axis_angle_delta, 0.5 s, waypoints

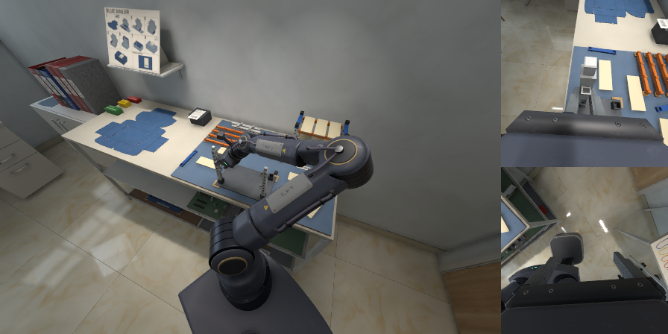R 390 -297 396, 0 0 -100, 0 -100 0, 110. L 214 555 183, -35 62 -70, 87 50 0, 17. Base. Head 53 49. Camera 20 62 726, 40 53 -75, 80 -61 0

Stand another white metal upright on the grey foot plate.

right position: 0.0 0.0 0.0; rotation: -0.14 -0.99 -0.05 0.1
left position: 0.0 -0.1 -2.3; rotation: -0.81 0.57 -0.10 0.5; gripper: 0.0
base: 0.0 0.0 0.0
head: -0.2 0.0
